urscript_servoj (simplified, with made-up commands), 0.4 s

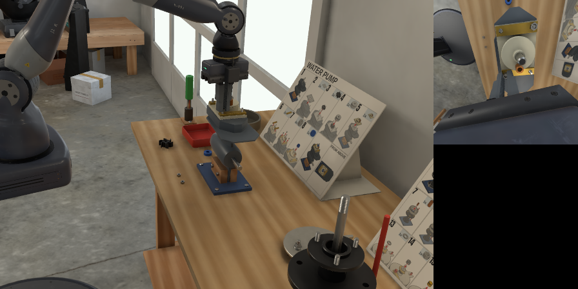R joints 24 39 70 0 72 -112, 531 -206 239, -1 0 -100, 100 -3 -1, 9. Torso joints 501. Base. Camera -101 -1210 700, 47 77 -43, 86 -51 4
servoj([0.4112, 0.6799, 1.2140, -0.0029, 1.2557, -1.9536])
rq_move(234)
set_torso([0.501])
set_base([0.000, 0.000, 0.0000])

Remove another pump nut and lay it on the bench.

servoj([0.4109, 0.6703, 1.2042, -0.0036, 1.2760, -1.9425])
rq_move(255)
set_base([0.000, 0.000, -0.0001])
